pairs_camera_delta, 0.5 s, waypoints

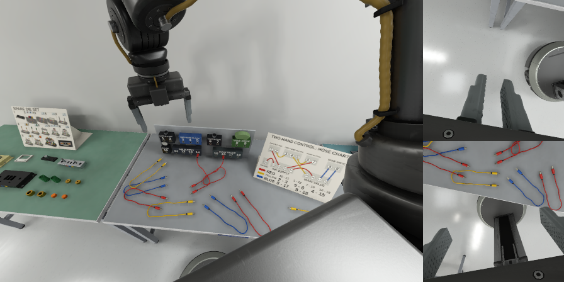R -122 -52 388, 0 70 71, 94 -24 24, 110. L -644 352 314, 3 50 87, 99 9 -9, 20. Base. Head -21 46. Camera 812, 0 -70 -72

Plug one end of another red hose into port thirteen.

R: position x=-40 y=+29 z=+40 rotation rx=-8.3 ry=+16.2 rz=+24.3 | L: position x=+0 y=+0 z=+0
